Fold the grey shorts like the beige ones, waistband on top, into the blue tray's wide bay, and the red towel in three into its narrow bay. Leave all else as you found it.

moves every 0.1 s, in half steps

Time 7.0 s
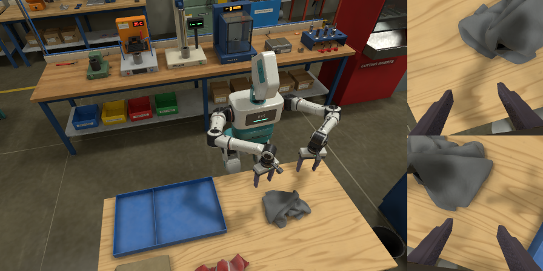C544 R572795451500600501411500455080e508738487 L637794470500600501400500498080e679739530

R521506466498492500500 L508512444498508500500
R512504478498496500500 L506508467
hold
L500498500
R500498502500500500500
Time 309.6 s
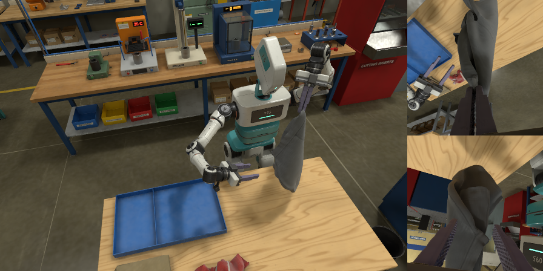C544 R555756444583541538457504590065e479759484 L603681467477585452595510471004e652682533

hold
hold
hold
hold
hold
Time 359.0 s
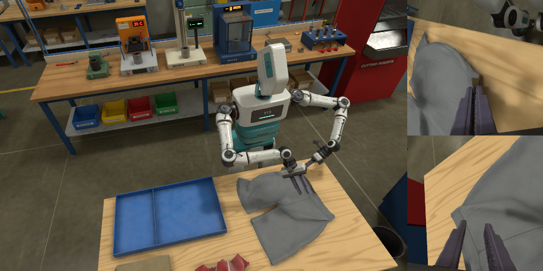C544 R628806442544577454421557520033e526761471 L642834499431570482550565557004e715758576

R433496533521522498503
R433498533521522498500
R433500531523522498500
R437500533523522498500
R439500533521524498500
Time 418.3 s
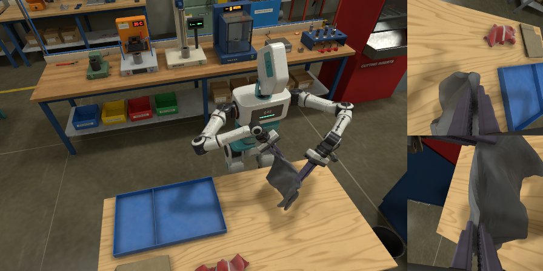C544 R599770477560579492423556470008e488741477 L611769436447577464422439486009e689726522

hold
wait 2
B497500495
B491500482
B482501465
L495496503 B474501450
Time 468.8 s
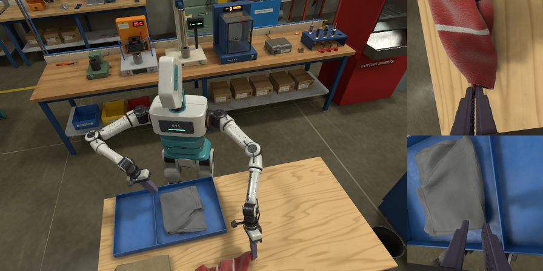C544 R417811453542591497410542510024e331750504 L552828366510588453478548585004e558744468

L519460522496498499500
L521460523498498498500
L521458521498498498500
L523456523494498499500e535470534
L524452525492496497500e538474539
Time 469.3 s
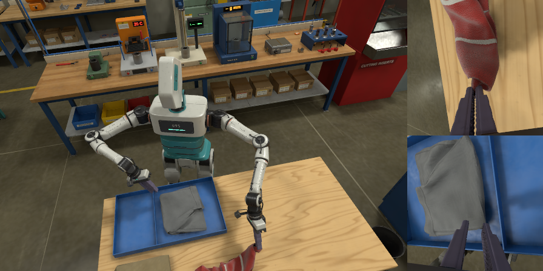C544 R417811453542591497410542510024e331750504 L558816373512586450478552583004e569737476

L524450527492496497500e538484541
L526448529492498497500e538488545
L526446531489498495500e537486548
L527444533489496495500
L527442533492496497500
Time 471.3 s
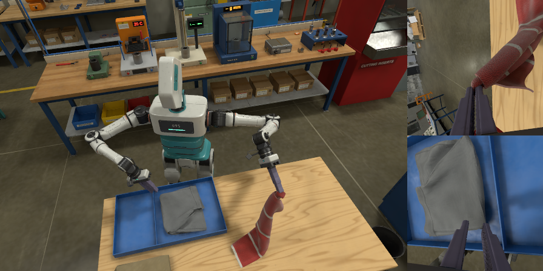C544 R417811453542591497410542510024e331750504 L582751411531558425481582555004e592744523

L512440541489496493500
L511440539489496493500
L511440539491496493500e499514508
L509438537491498493500e501514504
L505438536489498493500
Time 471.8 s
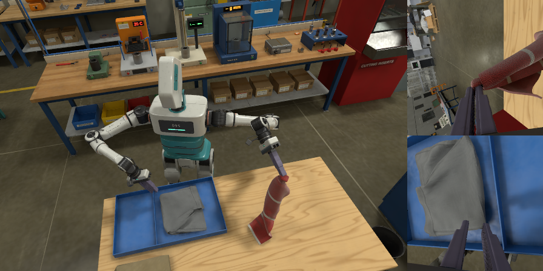C544 R417811453542591497410542510024e331750504 L585734422537548420485588546004e592748526

L505442534489496493500
L502440530489496493500
L499440526491496493500
L497442523491498493500
L494442519491498493500
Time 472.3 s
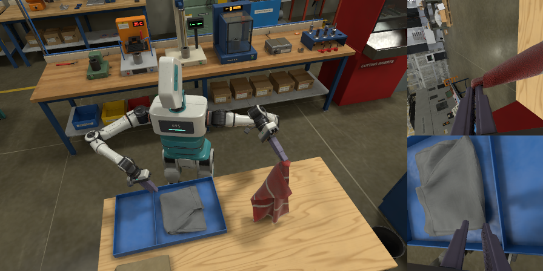C544 R417811453542591497410542510024e331750504 L585718430542538417489592537004e592746525

L494444519491498493500
L494444519491498495500
L494442517491498495500
L496442517491496495500
L496444515491496495500
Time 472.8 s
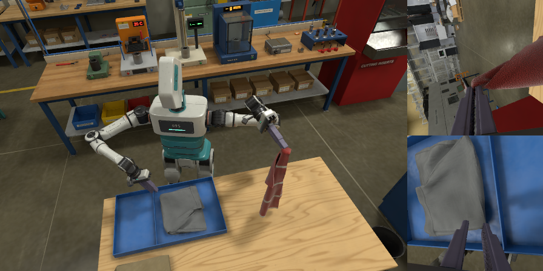C544 R417811453542591497410542510024e331750504 L584702435545529416493595530004e592740521

L496446515491498495500
L496446515491498493500
L496446513491498493500
L497444510491498495500
L497450508491498495500
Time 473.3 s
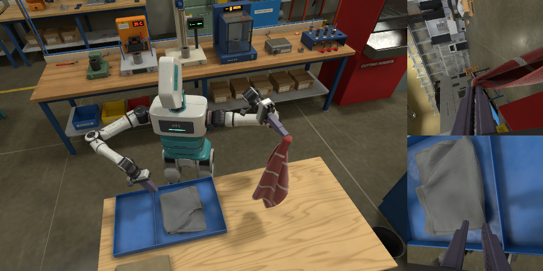C544 R417811453542591497410542510024e331750504 L582687439548520415498597522004e590734517

L499470504
L500490502
hold
hold
hold
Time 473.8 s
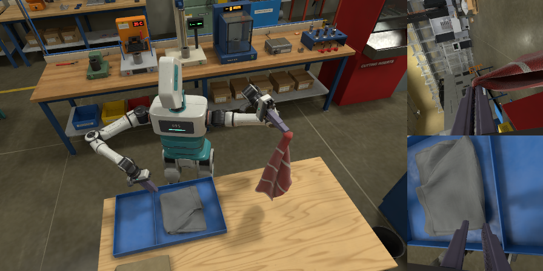C544 R417811453542591497410542510024e331750504 L582684440549518415499598520004e590732516

hold
hold
hold
hold
hold
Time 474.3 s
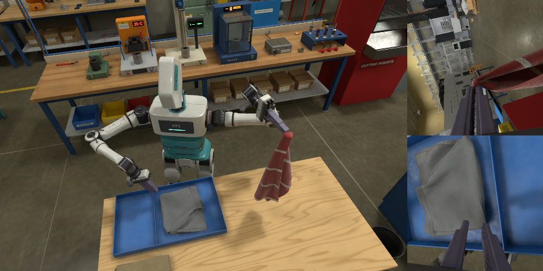C544 R417811453542591497410542510024e331750504 L582684440549518415499598520004e590732516

hold
hold
hold
hold
hold
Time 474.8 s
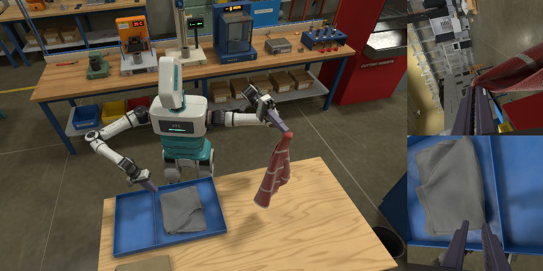C544 R417811453542591497410542510024e331750504 L582684440549518415499598520004e590732516

hold
hold
hold
hold
hold
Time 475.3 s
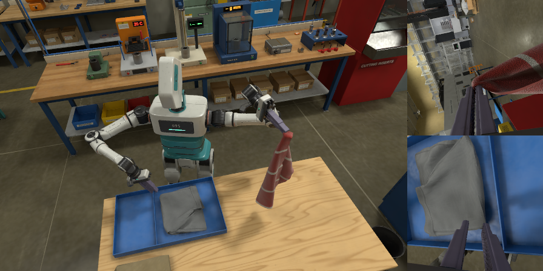C544 R417811453542591497410542510024e331750504 L582684440549518415499598520004e590732516

hold
E502499
E517490
E545475
E579455
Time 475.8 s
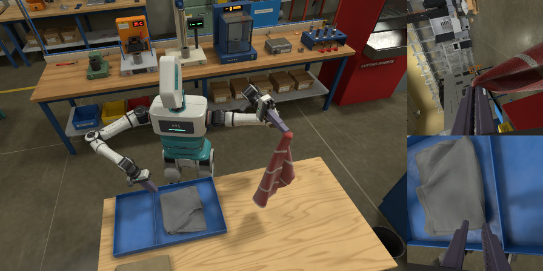C544 R417811453542591497410542510024e331750504 L582684440549518415499598520004e590732516

E610438
E630427
E636423
E628428
E607440
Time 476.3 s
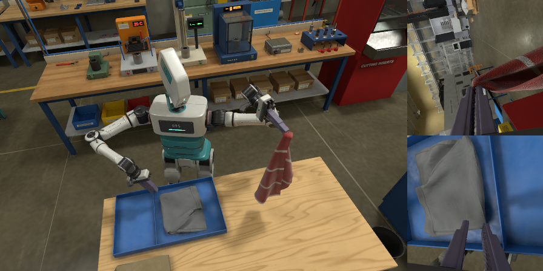C544 R417811453542591497410542510024e331750504 L582684440549518415499598520004e590732516

E573459
hold
hold
hold
hold
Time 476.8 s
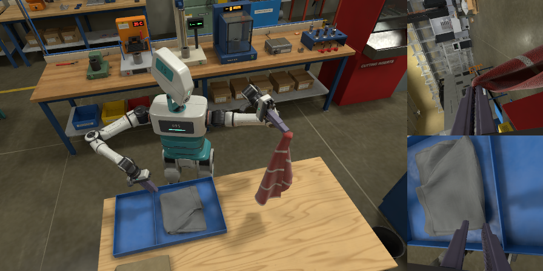C544 R417811453542591497410542510024e331750504 L582684440549518415499598520004e590732516

hold
hold
hold
hold
hold
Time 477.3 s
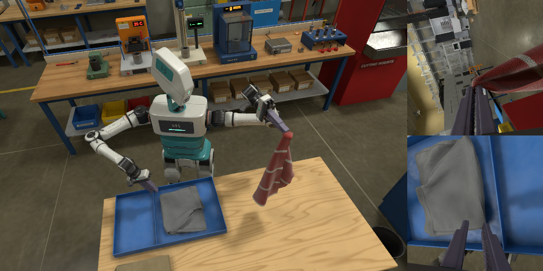C544 R417811453542591497410542510024e331750504 L582684440549518415499598520004e590732516

hold
hold
hold
hold
hold
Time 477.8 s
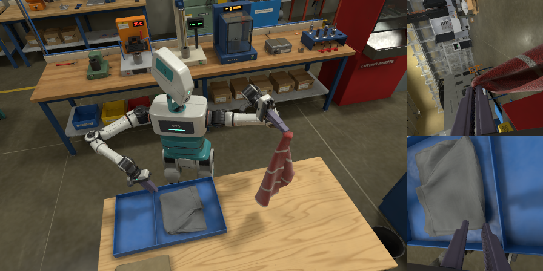C544 R417811453542591497410542510024e331750504 L582684440549518415499598520004e590732516

hold
hold
hold
hold
hold
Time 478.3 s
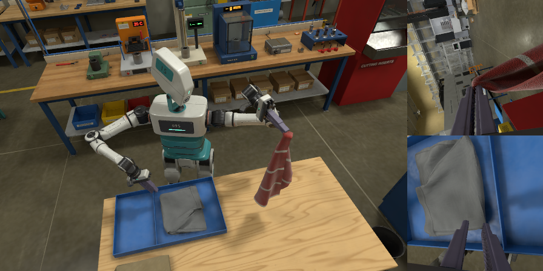C544 R417811453542591497410542510024e331750504 L582684440549518415499598520004e590732516

hold
hold
hold
hold
hold
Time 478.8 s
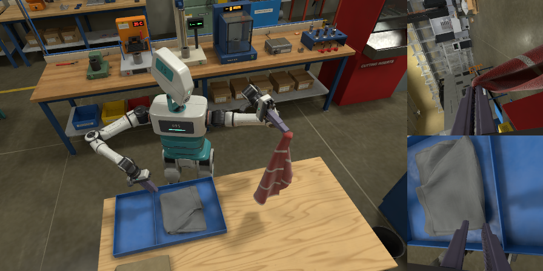C544 R417811453542591497410542510024e331750504 L582684440549518415499598520004e590732516

hold
hold
hold
hold
hold
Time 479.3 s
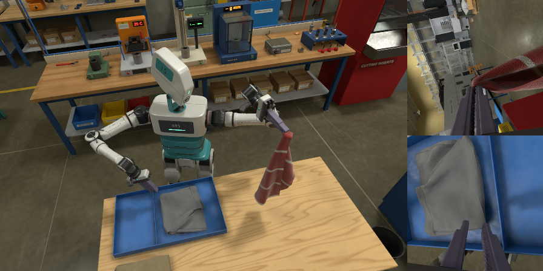C544 R417811453542591497410542510024e331750504 L582684440549518415499598520004e590732516

hold
hold
hold
hold
hold
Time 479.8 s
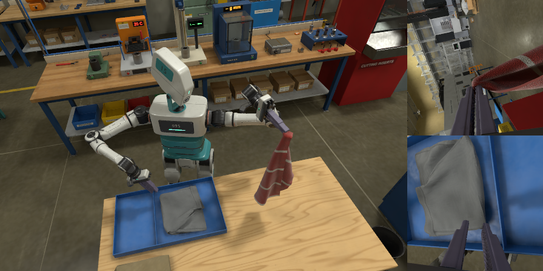C544 R417811453542591497410542510024e331750504 L582684440549518415499598520004e590732516

hold
hold
hold
hold
hold
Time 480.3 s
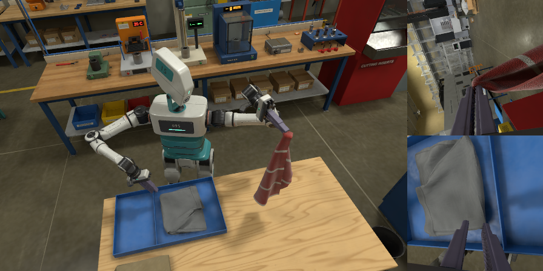C544 R417811453542591497410542510024e331750504 L582684440549518415499598520004e590732516

hold
hold
hold
hold
hold
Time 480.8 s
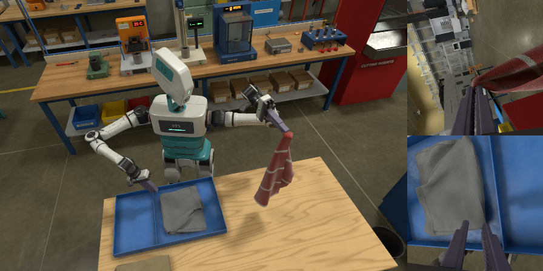C544 R417811453542591497410542510024e331750504 L582684440549518415499598520004e590732516

hold
hold
hold
hold
hold
hold
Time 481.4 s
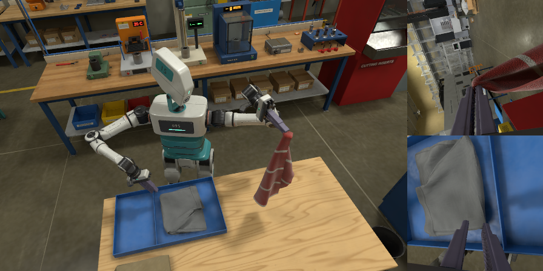C544 R417811453542591497410542510024e331750504 L582684440549518415499598520004e590732516

hold
hold
hold
hold
hold
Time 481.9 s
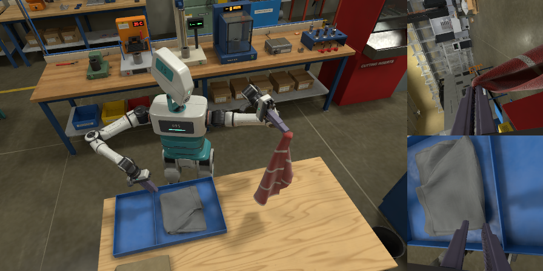C544 R417811453542591497410542510024e331750504 L582684440549518415499598520004e590732516

hold
hold
hold
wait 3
L499498499
L497498497 B500500502
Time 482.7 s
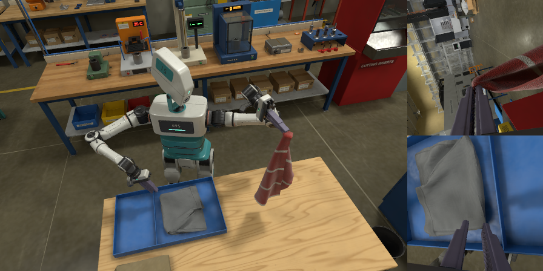C544 R417811453542591497410542510024e331750504 L582684440549518415499598520004e590732516

R501500499 L497500497 B500500503
R504500499 L497500497 B500500504
R504500499500498500500 L496500495499502498500 B500500505
L493500492 B500500506
R503500497 L492500491500502500500 B500500507
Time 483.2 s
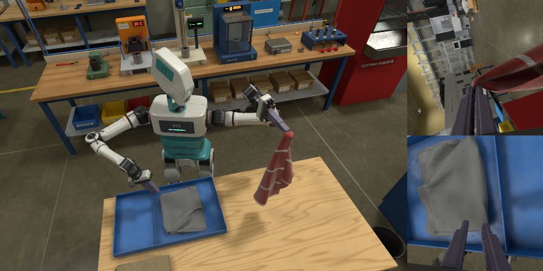C544 R419811452542591498409542508024e333750501 L583683440550517415499598520004e590732518

R504500499 L489500491 B500500508
R504500499 L490500488500504500500 B500500510
R504500499500498500500 L487500485 B500500511
R504500499 L486498483498504501500 B500500511
L483498483498504501500 B500500512
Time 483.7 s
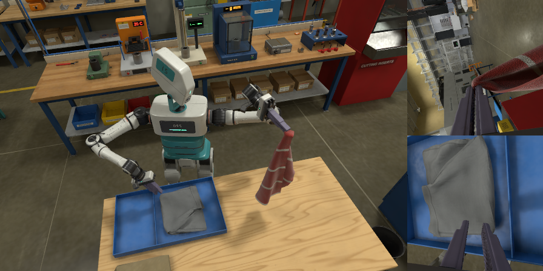C544 R424811451542591500409542503024e336751496 L584684441550518416499598520004e591730521

R502500499 L482500481500506500500 B500500513
R504498499 L481500479500506500500 B500500514
R504500499500498500500 L480500477500506500500 B500500515
R503500498 L476500475499506498500 B500500516
L476500473499506498500 B500500517
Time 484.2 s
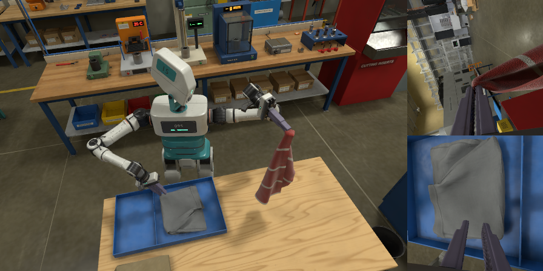C544 R430811449542591502409542497024e340751488 L585684442551518416499598520004e592728526

R502500499 L476500473500506500500 B500500518
R503500501 L474498472500506500500 B500500519
R504500499 L470498470500508500500 B500500519
R503500501500498500500 L471500466498508501500 B500500520
R502500499 L472500466498508501500 B500500521
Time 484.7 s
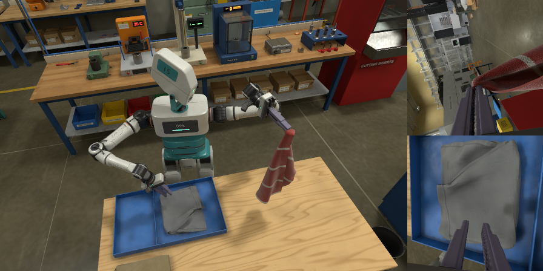C544 R439811447541591506410542490024e345751480 L585684443552518416498598520004e592725532

L470500466499508498500 B500500521
R502500499 L467500464499508498500 B500500521
R503500501 L465498462500510500500 B500500522
L466498462500510500500e491480482 B500500523
R503500501 L467500463500508500500 B500500524
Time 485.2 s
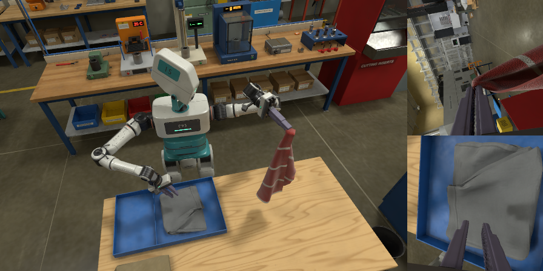C544 R448811446541591509411542482024e352751470 L586684444552518416499598520004e592722538

L465500461498510501500 B500500524
L463500460498510501500 B500500524
L461498458500510500500 B500500524
R500500500499498498500 L462498457500510500500 B500500524
L461500457499510498500 B500500524
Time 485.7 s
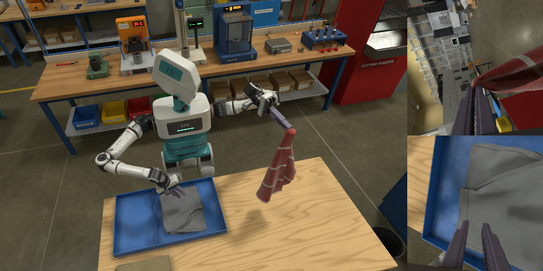C544 R458811445540591513413542474024e360751461 L586683444552518417498598520004e591718544

R502500499500500500500 L462500457499510498500 B500500525
L463500456498510501500 B500500525
L462500458498510501500e490484478 B500500525
L461500456500512500500 B500500525
L460498458500512500500 B500500525
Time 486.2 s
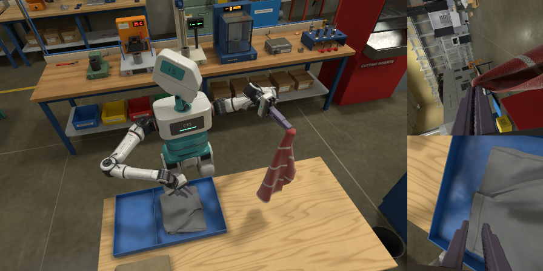C544 R469811446538591517416542465024e370751452 L586683444552518417498598520004e589714550

L463500456500510500500 B500500524
L462500456500510500500 B500500524
L461498456498510500500 B500500524
L462500457498510500500 B500500524
L463500458500510498500 B500500524
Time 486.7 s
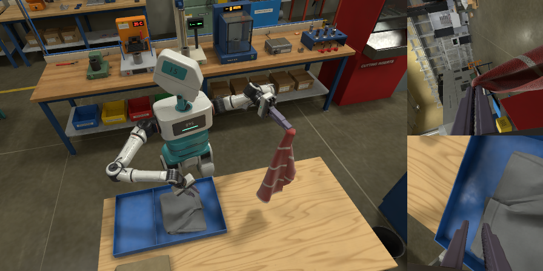C544 R479811448537591520420542458024e379751444 L586684444552518416498598520004e587712553

R498500500 L464498458500510498500 B500500523
L463498457500510500500e488486474 B500500523
L462500459500510500500 B500500522
L463500460498510500500 B500500522
R498498498 L466500461498510500500 B500500521
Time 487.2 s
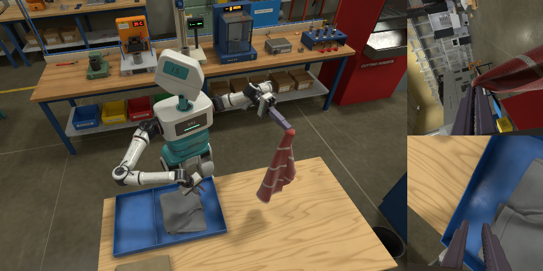C544 R487811450535591523424542451024e389751438 L586684444552518416499598520004e584709557

L467500463500508500500 B500500521
L465498462500508500500 B500500520
R498500500500502500500 L466498462498508500500 B500500520
L468500465498508500500 B500500519
R498500500 L471500467500508500500 B500500518
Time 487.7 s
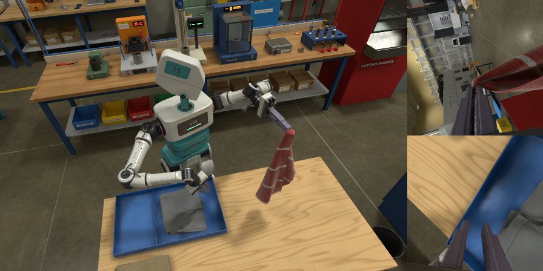C544 R495811452533591526427542446024e397751433 L585684443552517416498598519004e581708558

R496500498 L472500466500508498500e490490480 B500500517
L472500468500508498500 B500500516
R498500500 L472498470500508500500 B500500515
R498500500500502500500 L473500471500508500500 B500500514
R496500498 L475500473498506500500 B500500514
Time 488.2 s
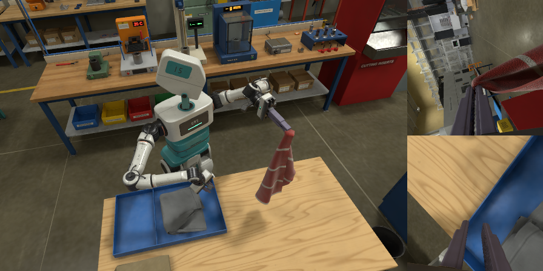C544 R500811455532591527430542442024e404751430 L585684442551518416499598520004e578706560

L477498475498506500500 B500500513
R498500500 L479498477500506500500 B500500512
R496500500 L479500479500506500500 B500500511
R496500498500502500500 L480502478 B500500509
R496500498 L484500481500504500500 B500500508
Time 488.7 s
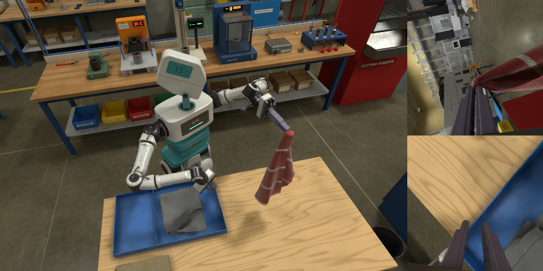C544 R503811456531591529432542439024e408751428 L584684441550518415499598520004e576705560

L484500482500504500500 B500500508
R498500500 L487498487498504500500 B500500507
R496500500 L489498487 B500500505
R496500498500502500500 L489500487500504500500 B500500504
R496500498 L489500489 B500500503
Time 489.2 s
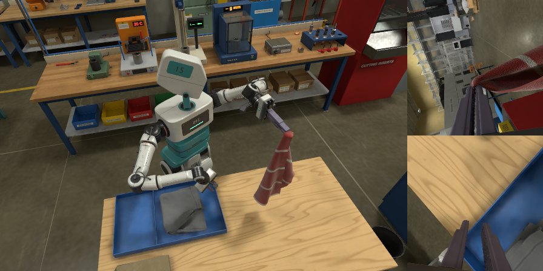C544 R505811457530591529433542438024e410751427 L583684440549518415499598520004e575705560

R496500500 L493498493
R496500500 L495498495 B500500501
R496500498
L496500498500502500500
R498500498500502500500 L496500498
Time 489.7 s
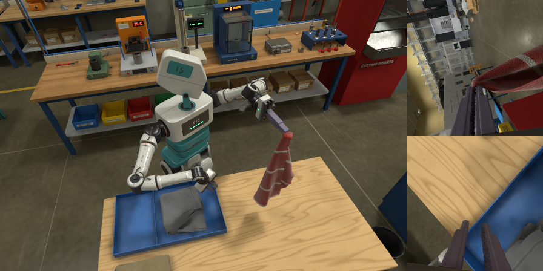C544 R504811457530591529433542438024e409751427 L582684439549518415499598520004e574705559

hold
hold
hold
hold
hold
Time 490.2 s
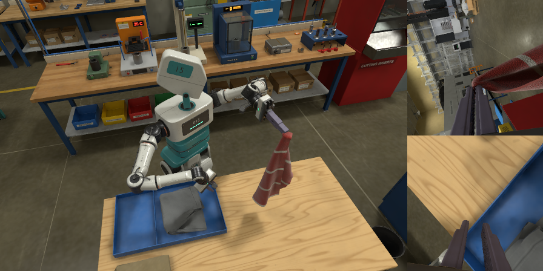C544 R504811456530591529433542439024e409751427 L582684439549518414499598520004e574705559

hold
hold
E495500
E476500
E446500
